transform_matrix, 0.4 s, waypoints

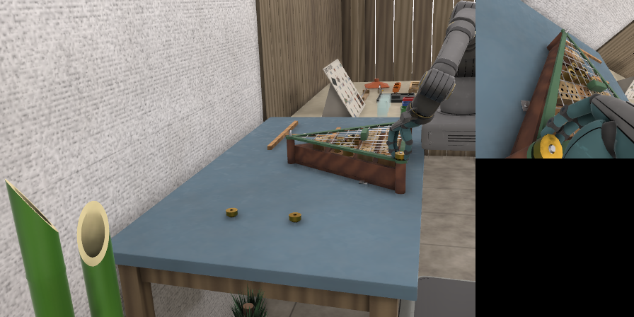R 219 433 104, 0 0 -100, 65 -76 0, 20, tips 8 23 104, 22 54 105, 6 56 106. Base. Camera 142 1722 491, 36 -89 -28, -93 -36 -8
matrix: 0.756 0.654 0.003 0.219 0.654 -0.756 -0.002 0.433 0.001 0.004 -1.000 0.104; gripper: 0.020; thumb: 0.008 0.023 0.104; index: 0.022 0.054 0.105; middle: 0.006 0.056 0.106
base: 0.000 0.000 0.000

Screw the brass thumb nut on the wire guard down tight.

matrix: 0.877 0.480 0.001 0.218 0.480 -0.877 0.002 0.432 0.002 -0.002 -1.000 0.104; gripper: 0.004; thumb: 0.021 0.051 0.093; index: 0.017 0.039 0.100; middle: 0.005 0.040 0.098
